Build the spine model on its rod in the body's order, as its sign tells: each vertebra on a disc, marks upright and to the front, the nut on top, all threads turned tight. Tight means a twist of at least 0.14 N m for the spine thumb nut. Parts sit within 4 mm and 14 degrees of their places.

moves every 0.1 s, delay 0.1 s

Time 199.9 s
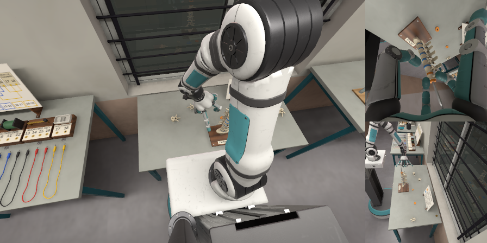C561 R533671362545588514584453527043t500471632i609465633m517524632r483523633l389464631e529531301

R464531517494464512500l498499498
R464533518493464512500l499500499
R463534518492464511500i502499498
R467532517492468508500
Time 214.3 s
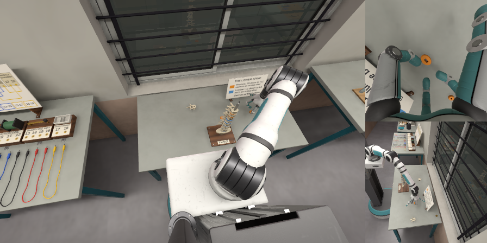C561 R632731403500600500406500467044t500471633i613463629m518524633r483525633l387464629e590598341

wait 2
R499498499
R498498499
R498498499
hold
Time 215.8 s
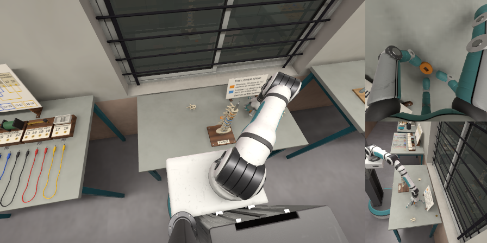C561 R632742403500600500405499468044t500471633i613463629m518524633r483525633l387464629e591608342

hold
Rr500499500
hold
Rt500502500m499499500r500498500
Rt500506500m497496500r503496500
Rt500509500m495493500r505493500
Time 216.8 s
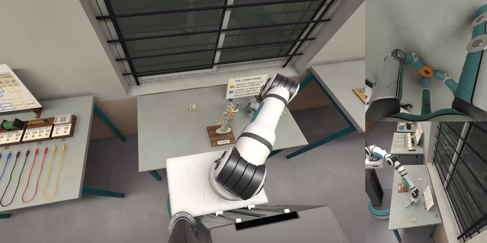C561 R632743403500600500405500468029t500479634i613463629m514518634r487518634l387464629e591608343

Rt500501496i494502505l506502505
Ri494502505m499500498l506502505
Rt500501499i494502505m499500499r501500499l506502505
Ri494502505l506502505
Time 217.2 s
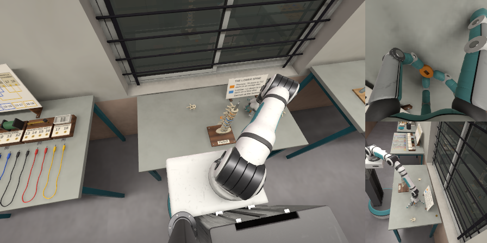C561 R632743403500600500405500468030t500478631i609465632m514519631r486518632l392465633e591609342

R499498499t500502500m499498500r501499500
R499487499i494502505l506502505
R499474498500501500500i494502505r501498499l506502505
R498459498500505500500t500502499i494502504m498498499r502497499l506502504
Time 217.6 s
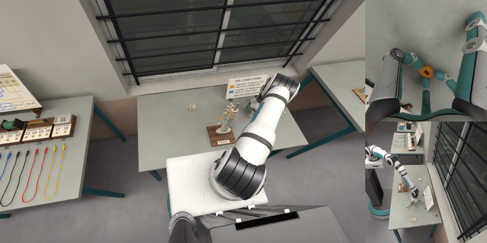C561 R631740403500600500405500468031t500478632i604467637m514519632r486519632l396466637e591603342

R496450496500512500500t500503499i495501503
R492446494500523500500r502498499
R489447491500532499500i496501502l503501502
R488451490500536499500i496501502l504501502
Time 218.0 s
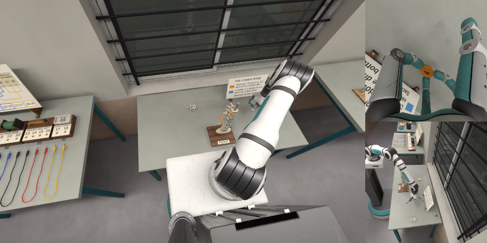C561 R629719401501600501400501493030t500478632i598468640m514519632r486518632l402468640e587582338

R488456489499538500500i496501502
R487460489499538500500
R486461488499538500500i498501501l502501501
R484461487499538500500
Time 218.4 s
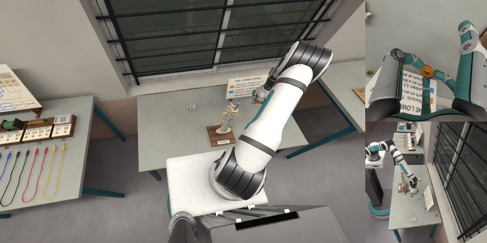C561 R624700396502600500413502549030t500478632i594469642m514519632r487518632l406469642e582566332

R482460486499537500500
R479460484499537500500
R478459482499538500500
R476459482500538500500
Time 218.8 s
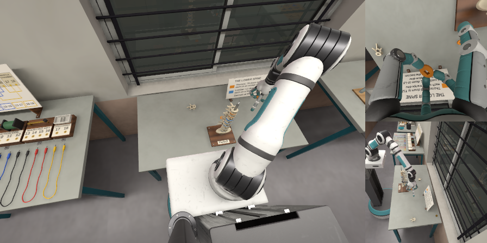C561 R616683390502600498453503588030t500478632i594470643m514519632r487518632l407470643e574551324

R474459481500538500500
R473459479499538501500
R472459478499538501500
R471459478500538500500
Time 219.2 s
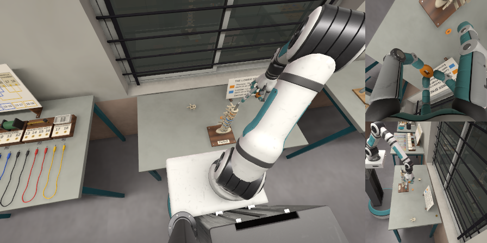C561 R605665382500600497509503600030t500478632i594470643m514519632r487518632l407470643e564538311

R470460477500537500500
R469461476500537501500
R468462475500538501500
R466464473500538500500
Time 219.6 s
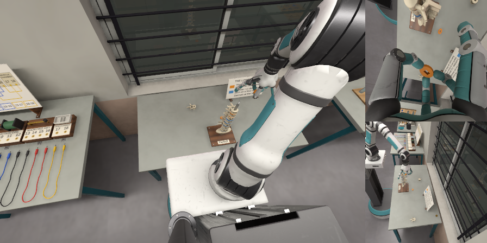C561 R591647372499600498562502579030t500478632i594470643m514519632r486518632l407470643e553528294

R464468472500537500500
R463474471500535500500
R464482472500532499500
R471494478500524499500
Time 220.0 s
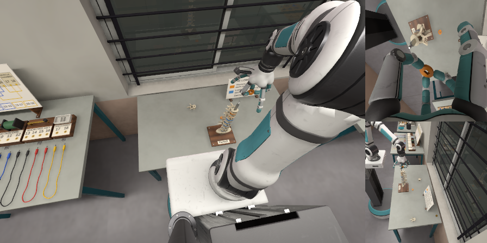C561 R575635360500600500594500535030t500479632i594470643m514519632r486518632l407470643e543524274

R481502486500515500500
R492504494500508501500
hold
R501500500
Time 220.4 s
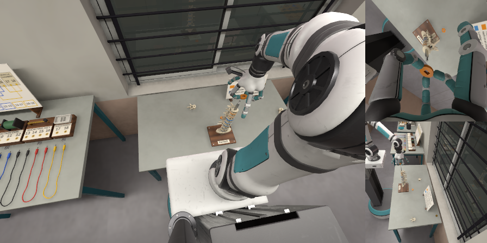C561 R568635355500600500599500515030t500479632i594470643m514519632r486518632l407470643e542524269

hold
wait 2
R501500500
R502501500
hold
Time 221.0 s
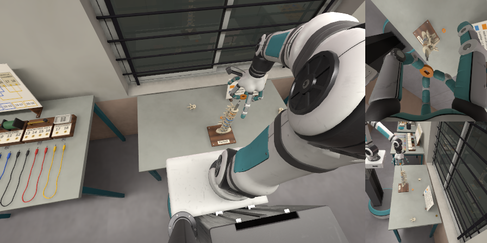C561 R568635355500600500599500515030t500479632i594470643m514519632r486518632l407470643e542524270

hold
hold
R499506500500503500500
R498512501500507500500
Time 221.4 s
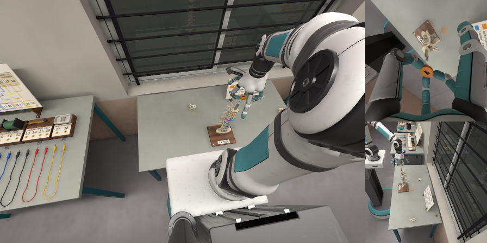C561 R568636355500600500599500513030t500479632i594470643m514519632r486518632l407470643e542524270

R498515501500507500500
R498515501500505500500
R499513499t500502498m497498498r503499499
R500509499
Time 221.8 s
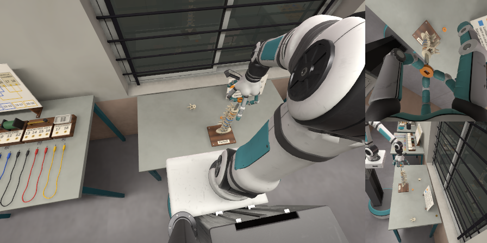C561 R567643355500600499600500505030t500479632i594470643m514519632r487518632l407470643e543524274

R501504499
hold
hold
R500506500
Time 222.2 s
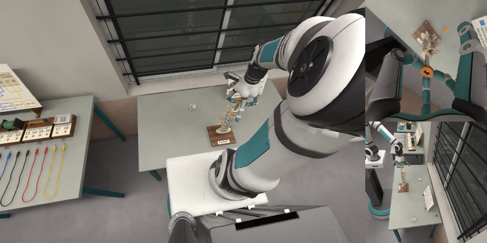C561 R567644355500600500600500505030t500479632i594470643m514519632r487519632l407470643e544524275

R500513500
R501518500
R501520500
R501523499
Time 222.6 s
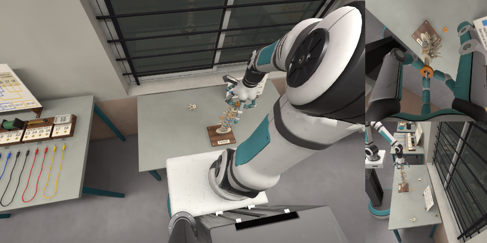C561 R567652355500600499600500505030t500479632i594470643m514519632r487519632l407470643e545525280

R500524499
R500520499
R500515499
hold
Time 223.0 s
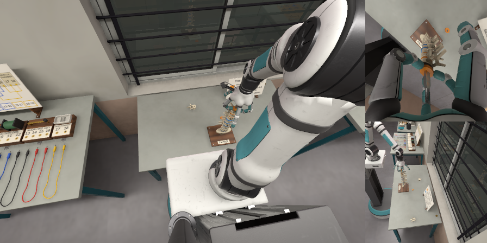C561 R567661355500600499600500505030t500479632i594470643m514519632r487519632l407470643e547526287

R501501499
hold
hold
Rt500501500r502499499
R500499500m499499500r501500500
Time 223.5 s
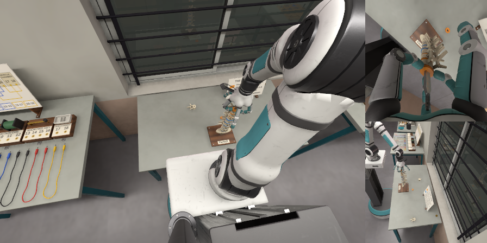C561 R567661355500600500600500505030t500478632i594470643m514519632r487519632l407470643e547526287

R500498500t500499500m500501500r500501500
hold
R501498499m501501500r499501500
R501496499t500499500r499501500
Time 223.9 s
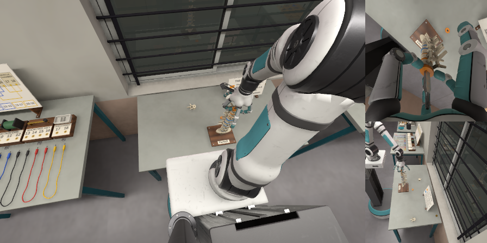C561 R567661355500600500600500505032t500477632i594470643m515520633r486520633l407470643e547526287

R500487499t500497500m502503500r498503500
R500475499t500494500i506498496m503504500r497504500l494498496
R501460499i511496493m502503500l488496492
R500452502500501500500i512496492l485495490
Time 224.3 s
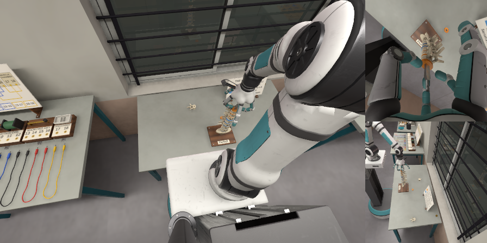C561 R567650355500600500600500506041t500472632i598468640m518524633r484523633l402468640e545524278

R494459515500505499500i510497493l487496491
R488475531500509499500t500499501i508497494l492497494
R483502543499512499500i506498495l496498496
R481524547499514498500i505499496
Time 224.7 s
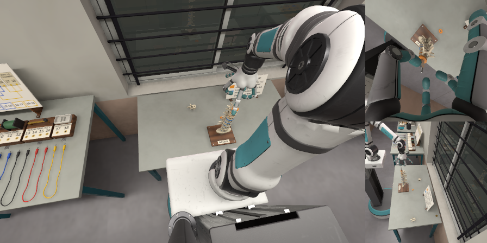C561 R563640367502600500600498493043t500471633i610464632m518524633r483524633l389464631e544525282

R480536546500515498500l498499498
R478540543501515499500
R477544538501516500500
R477546533501517500500l499500499
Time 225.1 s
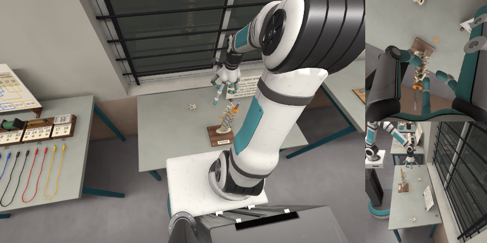C561 R553657386504600498595496470043t500471633i613464629m518524633r483524633l387463629e545532306

R476549528501518500500
R475551524502519501500
R474552521502520501500
R474552520502520501500
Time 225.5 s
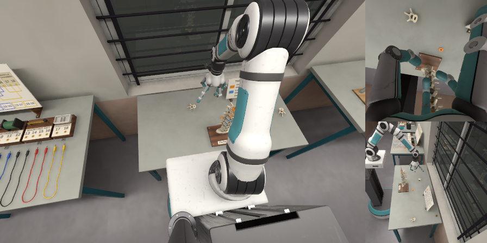C561 R542679397503600497583496444043t500471633i613464629m518524633r483524633l388463630e541545326

R474553519502521501500
R475553519502521501500
R476554519502521501500
R477553519502521501500
